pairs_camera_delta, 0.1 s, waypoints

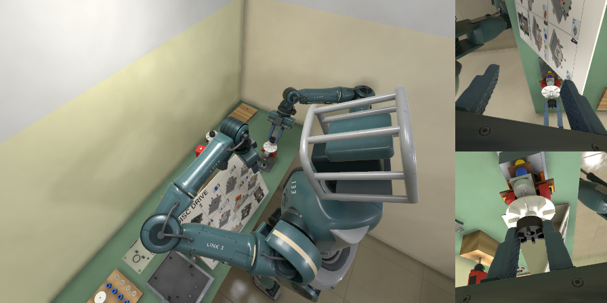R 214 -62 1020, -28 85 45, 82 45 -35, 28. L 71 36 754, 25 44 86, -57 -65 50, 72. Base. Camera 958, -1 -60 -80

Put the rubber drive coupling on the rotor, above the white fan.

R: position x=+0 y=+2 z=+1 rotation rx=-0.1 ry=+0.3 rz=+0.4 grip=-27 | L: position x=-1 y=-1 z=+0 | base forward=+0 left=+0 turn_left=+0.0
